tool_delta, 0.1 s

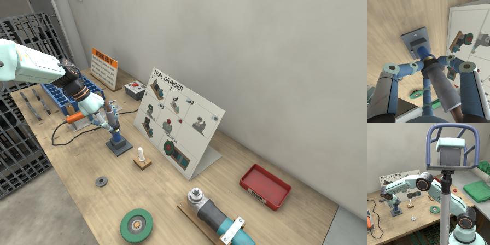R -290 537 596, 42 91 0, 91 -42 -1, 39, tips 0 -20 142, 30 12 146, -28 11 145. Base. Camera 664, 1 66 75, 100 -1 0

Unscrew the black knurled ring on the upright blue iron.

R495501497500519459485t500515492i461482476m538489479 B500500500
